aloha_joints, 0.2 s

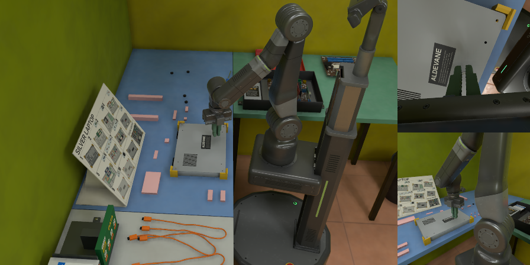R joints -26 10 122 -1 48 -95, 325 54 65, 0 -1 -100, -86 -52 0, 6. Torso joints 373. Base. Camera 95 1314 1151, 18 -74 -65, -97 -24 0
[-0.451, 0.181, 2.124, -0.012, 0.839, -1.657, 0.06, 0.373, 0.000, 0.000, 0.000]

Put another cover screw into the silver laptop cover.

[-0.643, 0.177, 2.127, -0.001, 0.838, -1.602, 0.07, 0.373, 0.000, 0.000, 0.000]
